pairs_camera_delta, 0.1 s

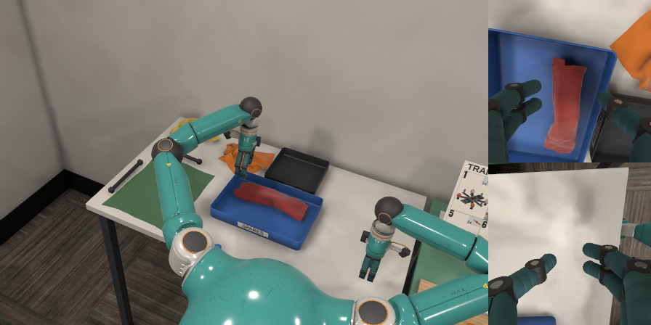R 354 303 1329, -5 77 63, -43 55 -71, 29, tips 0 -24 145, 12 23 147, -12 23 147. L 6 15 1608, -6 79 61, 33 -56 76, 63, tips 0 41 146, 12 -40 147, -12 -40 147. Base. Camera 1163, 5 -77 -64

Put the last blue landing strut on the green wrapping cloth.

R: position x=+0 y=+0 z=+0 grip=+1 thumb thumb_x=+0 thumb_y=+0 thumb_z=+0 index index_x=+0 index_y=+0 index_z=+0 middle middle_x=+0 middle_y=+0 middle_z=+0 | L: position x=+0 y=+0 z=+0 grip=+1 thumb thumb_x=+0 thumb_y=+0 thumb_z=+0 index index_x=+0 index_y=-1 index_z=+0 middle middle_x=+0 middle_y=+0 middle_z=+0 | base forward=-1 left=+25 turn_left=+0.0
